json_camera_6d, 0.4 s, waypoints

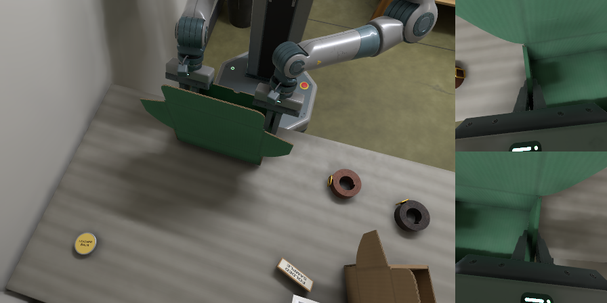R -122 -117 970, -12 72 68, -95 -29 14, 19. L 119 -38 941, -13 72 68, -95 -29 13, 9. Base. Camera 1686, 0 -38 -92
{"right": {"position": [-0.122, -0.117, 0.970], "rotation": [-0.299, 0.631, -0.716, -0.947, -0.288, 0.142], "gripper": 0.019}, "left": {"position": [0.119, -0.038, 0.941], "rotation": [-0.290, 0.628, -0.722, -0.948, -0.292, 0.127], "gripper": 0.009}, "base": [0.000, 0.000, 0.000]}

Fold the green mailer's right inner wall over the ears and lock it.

{"right": {"position": [-0.126, -0.119, 0.965], "rotation": [-0.290, 0.635, -0.716, -0.948, -0.293, 0.124], "gripper": 0.006}, "left": {"position": [0.121, -0.031, 0.960], "rotation": [-0.286, 0.633, -0.719, -0.950, -0.288, 0.124], "gripper": 0.005}, "base": [0.001, -0.001, -0.001]}
